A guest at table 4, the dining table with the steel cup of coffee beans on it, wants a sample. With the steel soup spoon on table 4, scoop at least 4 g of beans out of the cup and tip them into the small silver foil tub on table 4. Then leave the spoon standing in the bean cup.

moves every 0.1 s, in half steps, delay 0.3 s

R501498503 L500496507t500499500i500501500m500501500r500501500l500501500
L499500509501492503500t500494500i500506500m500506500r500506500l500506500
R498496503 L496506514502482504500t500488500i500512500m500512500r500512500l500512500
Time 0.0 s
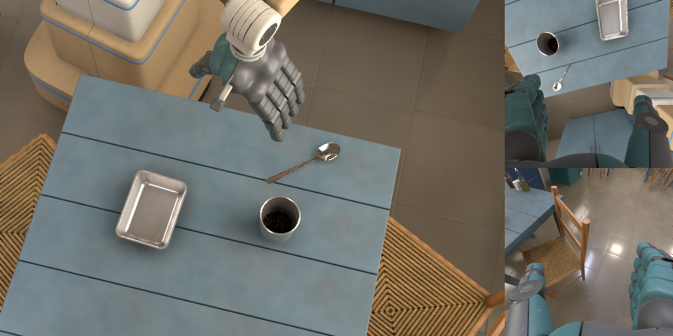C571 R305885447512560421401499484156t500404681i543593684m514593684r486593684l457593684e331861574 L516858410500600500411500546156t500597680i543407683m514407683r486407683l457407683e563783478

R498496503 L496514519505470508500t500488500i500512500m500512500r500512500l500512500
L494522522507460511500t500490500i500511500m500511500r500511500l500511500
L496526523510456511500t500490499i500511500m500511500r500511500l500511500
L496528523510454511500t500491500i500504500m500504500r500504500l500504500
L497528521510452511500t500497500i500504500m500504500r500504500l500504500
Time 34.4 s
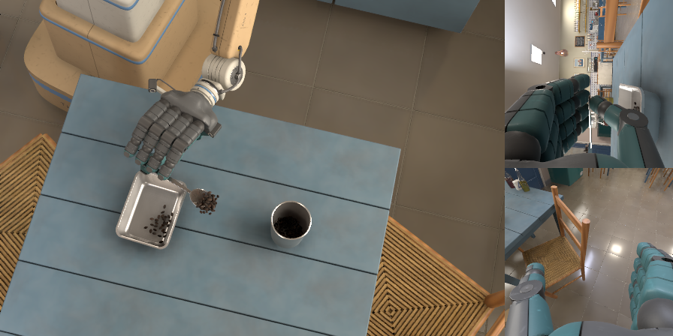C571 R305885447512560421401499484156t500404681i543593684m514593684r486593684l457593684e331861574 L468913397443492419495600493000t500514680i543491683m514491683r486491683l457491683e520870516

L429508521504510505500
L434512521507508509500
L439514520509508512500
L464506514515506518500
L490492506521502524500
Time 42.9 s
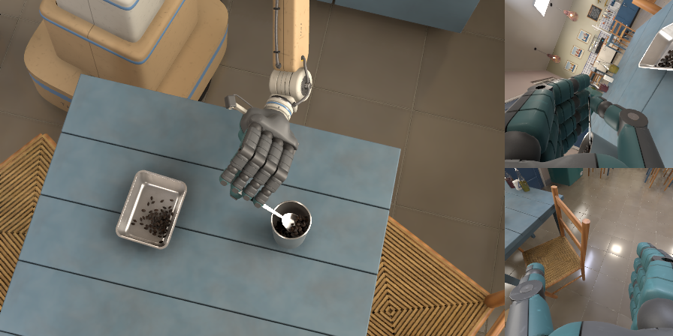C571 R305885447512560421401499484156t500404681i543593684m514593684r486593684l457593684e331861574 L516909382460491409460591509000t500514680i543491683m514491683r486491683l457491683e535860504

L482508510491500480500
L486508508491500480500
L490508506491500480500
L494506506492500482500
L497504505494500487500
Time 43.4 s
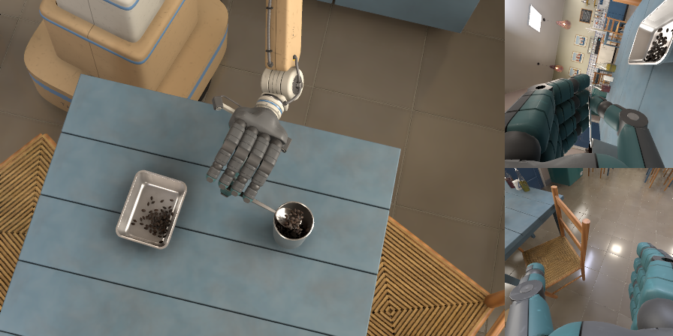C571 R305885447512560421401499484156t500404681i543593684m514593684r486593684l457593684e331861574 L511912385458491410481598499000t500514680i543491683m514491683r486491683l457492683e532862505

L497502505496502491500
L496498502
L499494502498500499500
L499494502
hold
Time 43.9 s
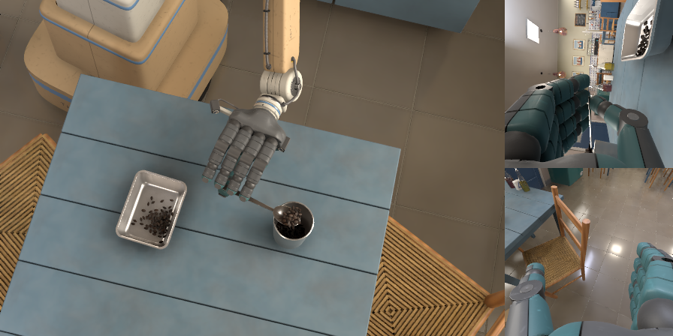C571 R305885447512560421401499484156t500404681i543593684m514593684r486593684l457593684e331861574 L510914385456492411492600495000t500514680i543491683m514491683r486491683l457492683e530862503

hold
hold
L501492503499500497500
L501490503497500493500
L495488504497500493500
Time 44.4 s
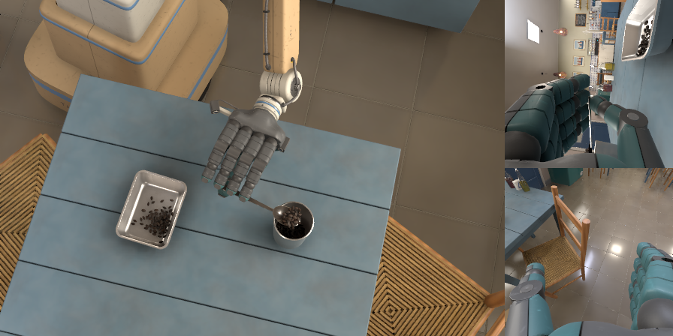C571 R305885447512560421401499484156t500404681i543593684m514593684r486593684l457593684e331861574 L510914385456491411491599494000t500514680i543491683m514491683r486491683l457492683e530863503

L484486507497502493500
L470488512498504496500
L456494516499506497500
L448496518498506499500
L445496518498506499500
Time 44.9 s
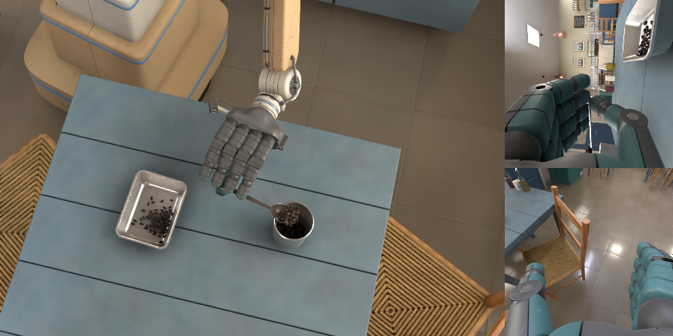C571 R305885447512560421401499484156t500404681i543593684m514593684r486593684l457593684e331861574 L508912386455492411496600493000t500514680i543491683m514491683r486491683l457492683e531862505

L444496520500506500500
L442498519500506500500
L439498520500508500500
L437496521500508500500
L434496521500508500500
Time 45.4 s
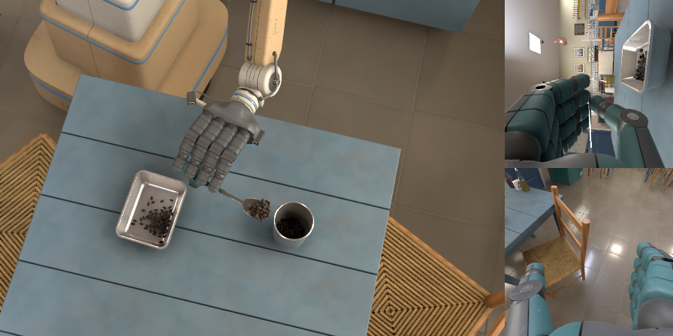C571 R305885447512560421401499484156t500404681i543593684m514593684r486593684l457593684e331861574 L493913390451492413496600493000t500514680i543491683m514491683r486491683l457492683e529865510

L434498521500508500500
L432498520500508500500
L429498521500510500500
L429500521500510500500
L429502521502510501500
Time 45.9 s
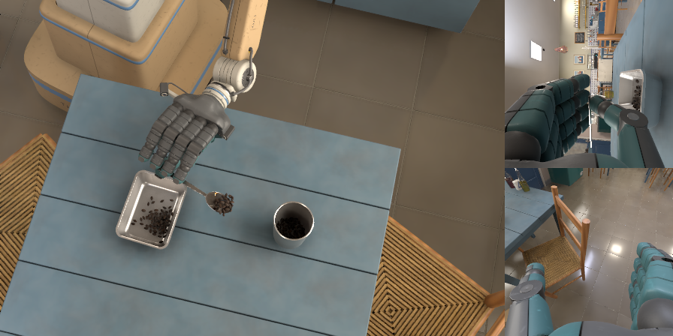C571 R305885447512560421401499484156t500404681i543593684m514593684r486593684l457593684e331861574 L474913395445492417495600493000t500514680i543491683m514491683r486491683l457492683e522869515

L429504521501510503500
L431506522502510504500
L432508520504508505500
L435510520506508506500
L445510518509508512500
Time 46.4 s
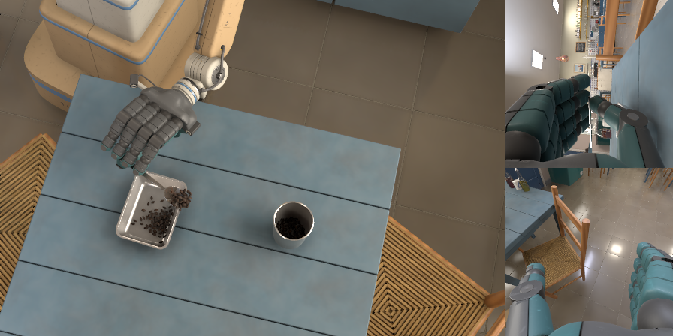C571 R305885447512560421401499484156t500404681i543593684m514593684r486593684l457593684e331861574 L456915400439491422493600494000t500514680i543491683m514491683r486491683l457492683e515872517

L463508515513506517500
L484498507518502520500
L499488502522500525500
L508480498523500528500
L510480494523502528500
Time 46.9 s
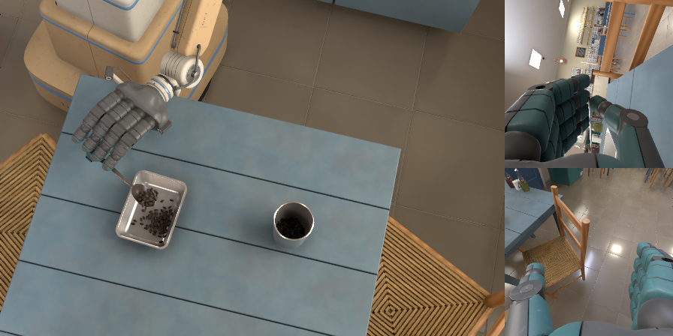C571 R305885447512560421401499484156t500404681i543593684m514593684r486593684l457593684e331861574 L441918405436491424482598504000t500514680i543491683m514491683r486491683l457492683e505874518

L514478492521502527500
L515478490521500527500
L516476489523498528500r500511495
L517476487523498528500
L520474486522500529500
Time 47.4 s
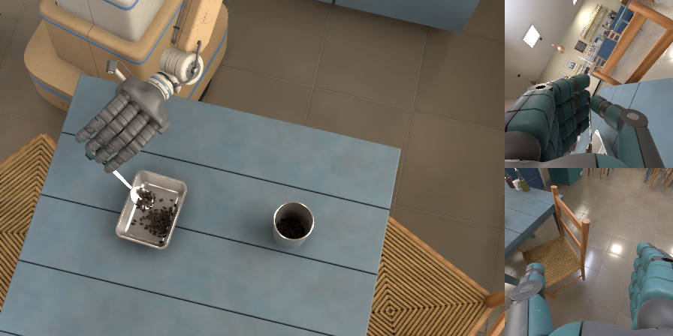C571 R305885447512560421401499484156t500404681i543593684m514593684r486593684l457593684e331861574 L443913403438492422458587525000t500514680i543491683m514491683r486491683l457492683e507874520

L524474484522500529500
L527474481523500528500
L528474480523500528500
L529474478523498528500
L530476476523498528500
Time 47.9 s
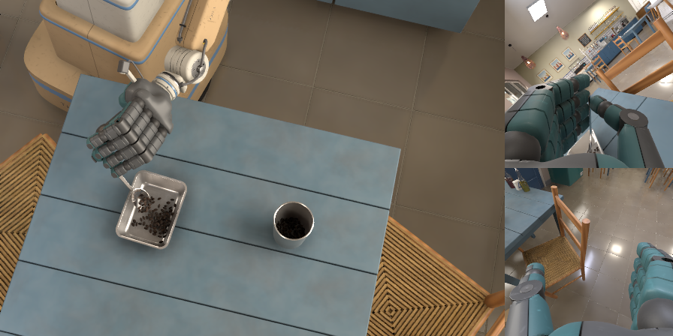C571 R305885447512560421401499484156t500404681i543593684m514593684r486593684l457593684e331861574 L448908398440493420436565542000t500514680i543491683m514491683r486491683l457492683e511873520

L530476476521500527500
L531476474521500527500
L530480476520498526500
L526484480517498522500
L524488484513498517500
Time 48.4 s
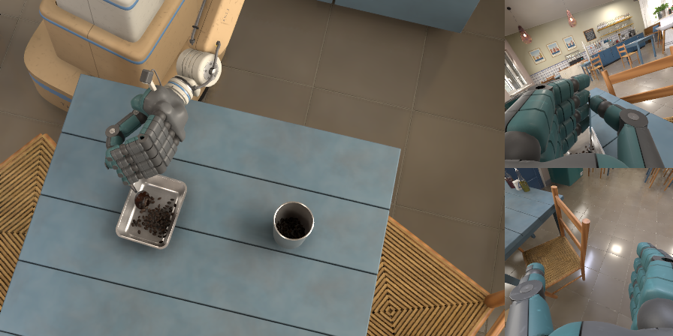C571 R305885447512560421401499484156t500404681i543593684m514593684r486593684l457593684e331861574 L457902392442496418423536553000t500514680i543491683m514491683r486491683l457492683e518871517

L519490488511500513500
L511494493505500508500
L503496499501498503500
hold
hold
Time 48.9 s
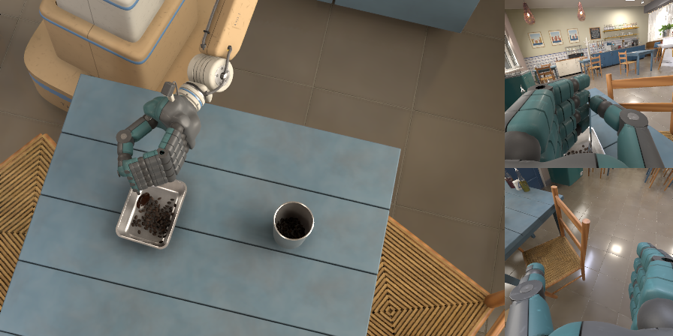C571 R305885447512560421401499484156t500404681i543593684m514593684r486593684l457593684e331861574 L463899386443498418418514556000t500514680i543491683m514491683r486491683l457492683e523868514

L501496503
hold
hold
hold
L501494503
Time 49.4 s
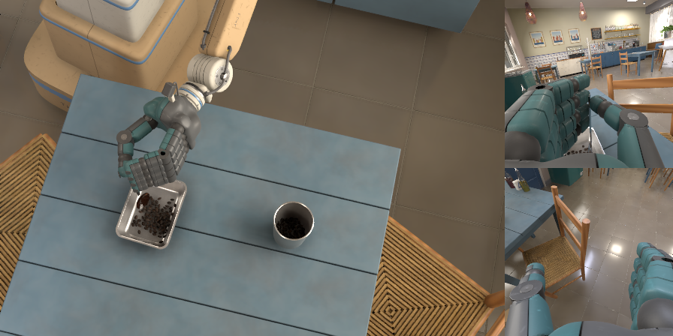C571 R305885447512560421401499484156t500404681i543593684m514593684r486593684l457593684e331861574 L463899386444497417418514555000t500514680i543491683m514491683r486491683l457492683e523868513

L498480508494500494500
L496466514489500487500
L497452521484498479500
L500444523479496476500
L517444519478494475500
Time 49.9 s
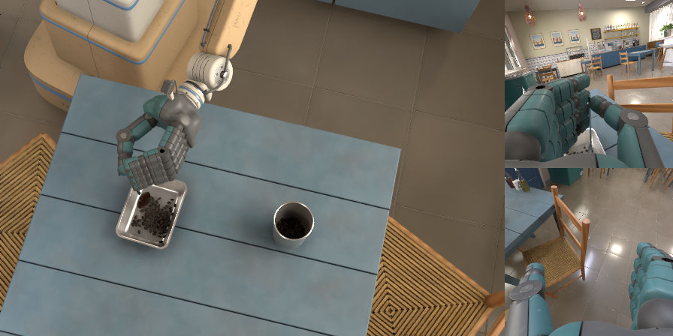C571 R305885447512560421401499484156t500404681i543593684m514593684r486593684l457593684e331861574 L463897387444497417418518555000t500514680i543491683m514491683r486491683l457492683e524868514

L538450514479492473500
L565458504479490473500
L586468495481488477500
L599478489483488481500
L602484484488486486500
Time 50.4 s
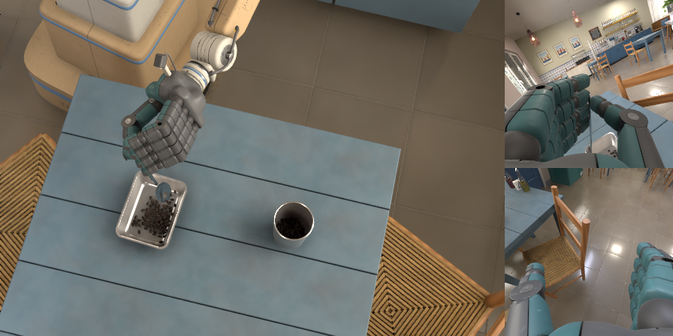C571 R305885447512560421401499484156t500404681i543593684m514593684r486593684l457593684e331861574 L470883391448495415424549544000t500514680i543491683m514491683r486491683l457492683e535863521

L605490481493486491500
L602492477497486498500
L601494474500486504500
L600496473504488509500
L594498474505490512500
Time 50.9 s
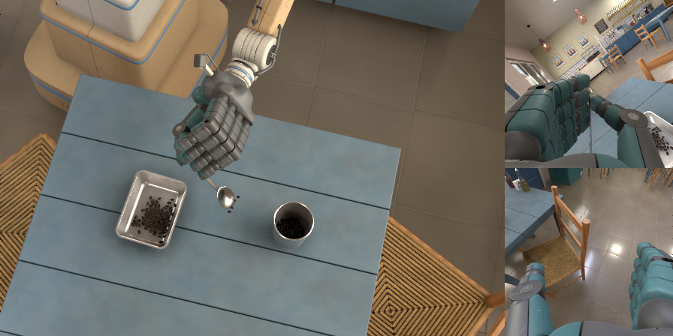C571 R305885447512560421401499484156t500404681i543593684m514593684r486593684l457593684e331861574 L497879386456494411427561532000t500514680i543491683m514491683r486491683l457492683e550850518

L583498477505490515500
L563498484505492512500
L544498489502494508500
L524498495501496505500
hold
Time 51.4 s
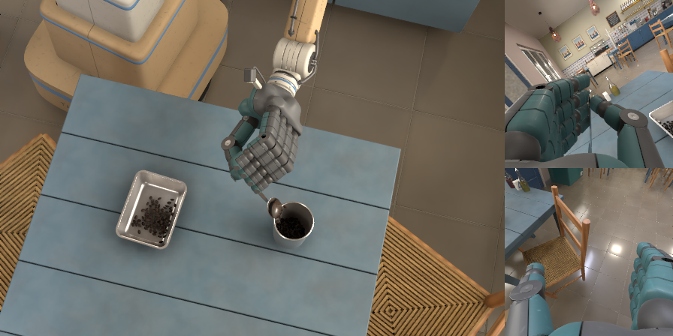C571 R305885447512560421401499484156t500404681i543593684m514593684r486593684l457593684e331861574 L519879380463494407420553529000t500514680i543491683m514491683r486491683l457492683e555844513

hold
hold
hold
hold
L498494503
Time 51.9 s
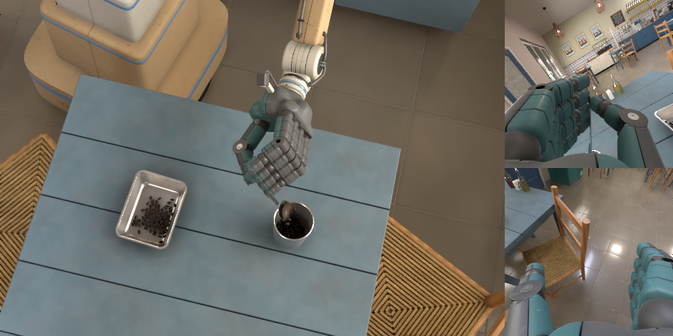C571 R305885447512560421401499484156t500404681i543593684m514593684r486593684l457593684e331861574 L524880378465494407418550528000t500514680i543491683m514491683r486491683l457492683e556842512

Lt500483492
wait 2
L508500498503500507500
L517504494506500513500
L528514489509500520500
L536526486510498522500
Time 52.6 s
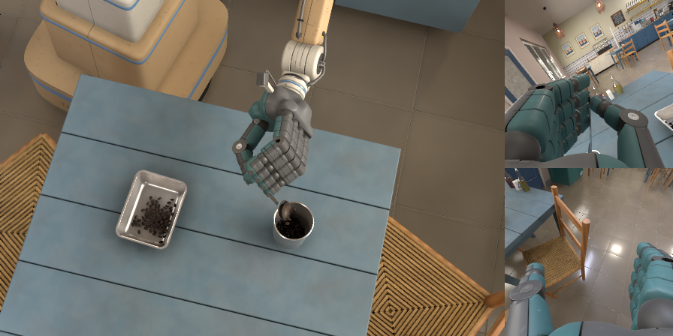C571 R305885447512560421401499484156t500404681i543593684m514593684r486593684l457593684e331861574 L524879378465494407418549528000t500514679i543491683m514491683r486491683l457491683e556843512

L533542487508498521500
L526552492505500515500
L514556497
L504550500501498498500
L498544503500498496500
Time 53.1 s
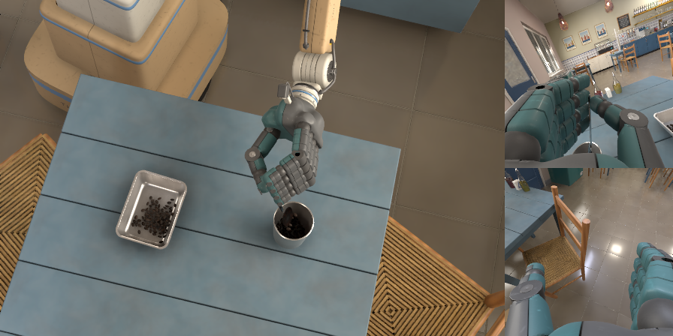C571 R305885447512560421401499484156t500404681i543593684m514593684r486593684l457593684e331861574 L531886375466496406411533530000t500514679i543491683m514491683r486491683l457491683e553845508

L495536504499500495500
L495526504497500493500
L495518504497500493500t500487495i500507498m500509496r500508497l500508497
L497508505t500496499i500502499m500503499r500503499l500503499
Lt500501500i500499500m500499500r500499500l500499500
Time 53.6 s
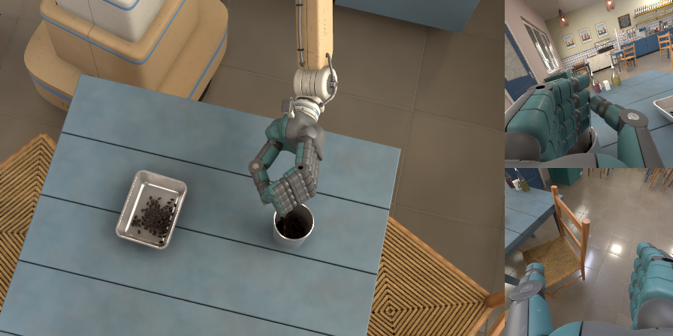C571 R305885447512560421401499484156t500404681i543593684m514593684r486593684l457593684e331861574 L533900375466496406410532531000t500514679i543491683m514491683r486491683l457491683e543853502

Lt500501500i500499500m500499500r500499500l500499500
Lt500502500i500498500m500498500r500498500l500498500
Lt500502499i500498499m500498499r500498499l500498499
Lt500506500i500493500m500493500r500493500l500494500
Lt500508500i500493500m500491500r500493500l500493500
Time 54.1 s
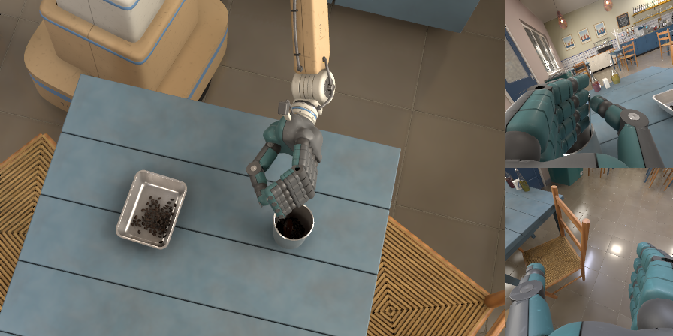C571 R305885447512560421401499484156t500404681i543593684m514593684r486593684l457593684e331861574 L532903375466495406411535530000t500516680i543489683m514489683r486489683l457489683e541854500

Lt500506501m500493501
Lt500503500i500497500r500497500l500497500
Lt500501500
Li500499500m500499500r500499500l500499500
hold
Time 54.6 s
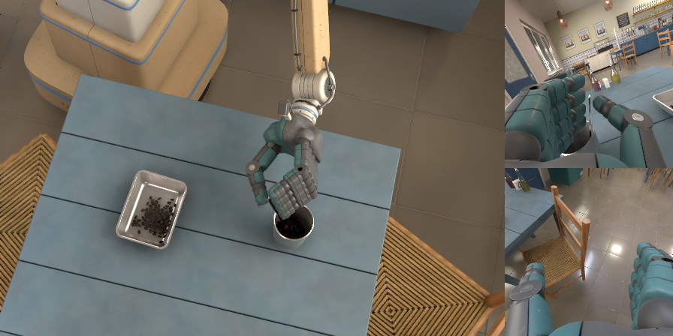C571 R305885447512560421401499484156t500404681i543593684m514593684r486593684l457593684e331861574 L532903375466495406411535530014t500522680i543482683m514482683r486482683l457482683e541854500

hold
hold
L503494514t500502500i500498500m500498500r500498500l500498500
L509494528t500508500i500492500m500492500r500492500l500492500
L513492545t500513500i500487500m500487500r500487500l500487500
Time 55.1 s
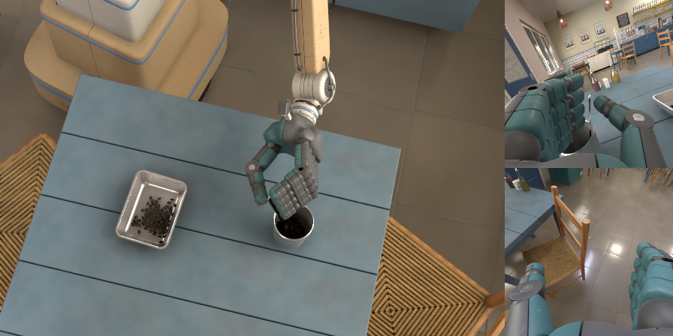C571 R305885447512560421401499484156t500404681i543593684m514593684r486593684l457593684e331861574 L532903375466495406411535530016t500522680i543481683m514481683r486481683l457481683e541854500

L518488555t500517500i500483500m500483500r500483500l500483500
L522480564t500515500i500486500m500486500r500486500l500486500
L523470567
L521464563
L517464554i500499500m500499500r500499500l500499500
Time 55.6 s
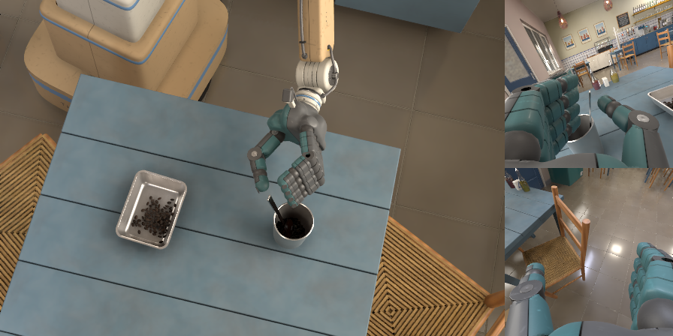C571 R305885447512560421401499484156t500404681i543593684m514593684r486593684l457593684e331861574 L535902383466496406411535530037t500532680i543469684m514469684r486469684l457469684e546853508

L513468540
L507476527
L503484514
hold
hold
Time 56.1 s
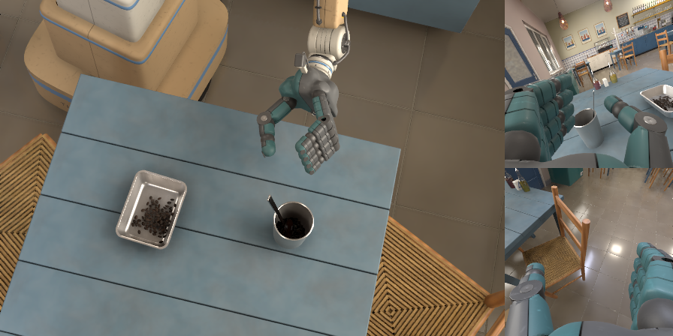C571 R305885447512560421401499484156t500404681i543593684m514593684r486593684l457593684e331861574 L540895398466496406411535530056t500542680i543461684m514461684r486461684l457461684e557844523

hold
hold
hold
hold
hold
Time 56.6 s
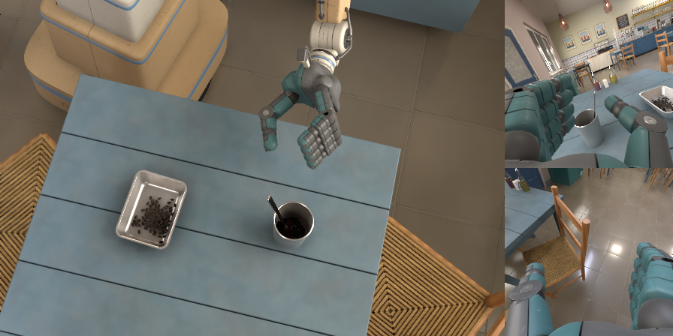C571 R305885447512560421401499484156t500404681i543593684m514593684r486593684l457593684e331861574 L541893399466495406411535530056t500542680i543461684m514461684r486461684l457461684e558842524

hold
hold
hold
hold
hold
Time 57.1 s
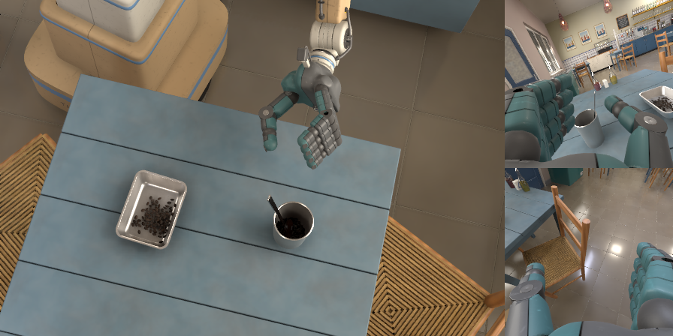C571 R305885447512560421401499484156t500404681i543593684m514593684r486593684l457593684e331861574 L541893399466495406411535530056t500542680i543461684m514461684r486461684l457461684e558842524

hold
hold
hold
hold
hold
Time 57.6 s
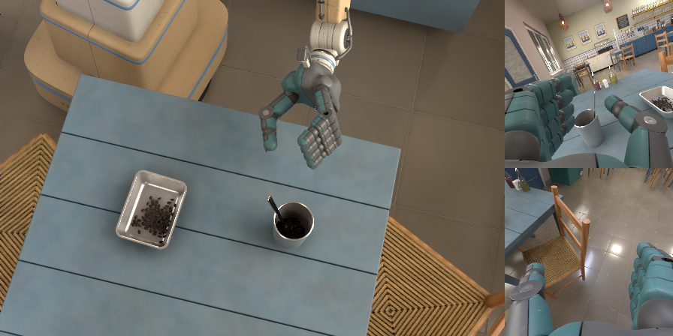C571 R305885447512560421401499484156t500404681i543593684m514593684r486593684l457593684e331861574 L541893399466495406411535530056t500542680i543461684m514461684r486461684l457461684e558842524

done
